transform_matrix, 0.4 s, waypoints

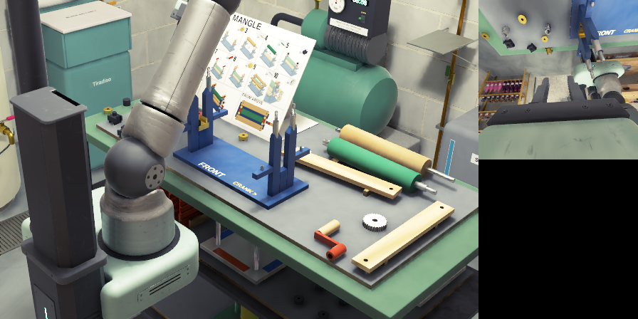R 420 321 257, -55 0 -83, 1 -100 -1, 37. Base. Camera -646 -963 904, 62 61 -50, 71 -70 2
matrix: 0.833 0.012 -0.554 0.420 0.013 -1.000 -0.003 0.321 -0.554 -0.005 -0.833 0.257; gripper: 0.037
base: 0.000 0.000 0.000

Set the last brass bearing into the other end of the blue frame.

matrix: 0.945 0.020 -0.326 0.357 0.021 -1.000 -0.002 0.362 -0.326 -0.005 -0.945 0.182
